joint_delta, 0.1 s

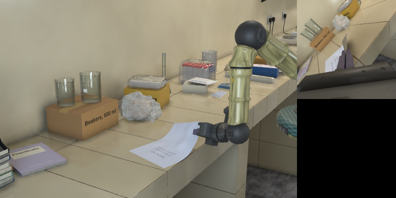R joints -15 53 9 122 -88 79 19, 502 -49 78, 31 -90 -31, -90 -18 -40, 2. Torso joints 780. Camera 972 1326 638, -20 -94 -28, -98 21 -1

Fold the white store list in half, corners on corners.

R500494501471525509370498
